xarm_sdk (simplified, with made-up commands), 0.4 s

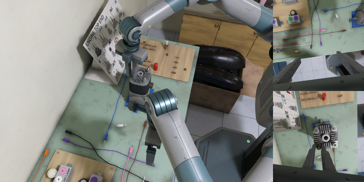R 688 59 1044, 0 0 -100, -96 27 0, 20. L 505 376 1100, 0 0 -100, 1 -100 0, 128. Base. Camera 466 737 1924, 16 -55 -82, -96 -29 0
right.set_servo_cartesian([687.9, 58.9, 1043.9, 179.8, 0.2, -105.6])
right.set_gripper_position(132)
left.set_servo_cartesian([505.0, 375.7, 1100.3, 179.9, 0.0, 0.4])
left.set_gripper_position(847)
base.move(0.0, 0.0, 0.0)

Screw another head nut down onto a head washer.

right.set_servo_cartesian([674.4, 12.5, 1074.3, 180.2, 0.0, -91.9])
left.set_servo_cartesian([504.8, 375.6, 1100.5, 179.9, -0.1, 0.4])
